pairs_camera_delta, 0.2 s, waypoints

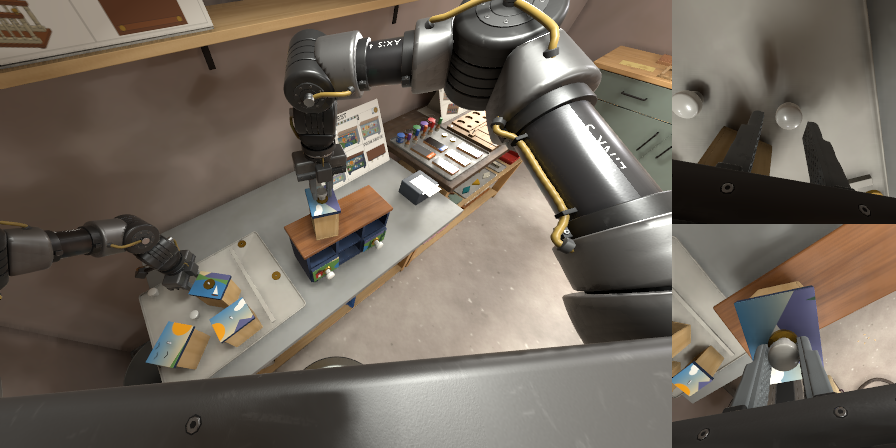R -36 -79 587, 0 58 81, 96 -23 17, 26. L -471 194 777, 0 59 81, -9 -81 59, 40. Base. Camera 796, 0 -59 -81

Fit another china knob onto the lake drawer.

R: position x=+1 y=+2 z=+2 rotation rx=-0.5 ry=+0.6 rz=+1.0 grip=-26 | L: position x=+0 y=-1 z=+0 rotation rx=+0.0 ry=-0.1 rz=-0.1 | base forward=+0 left=+0 turn_left=+0.0
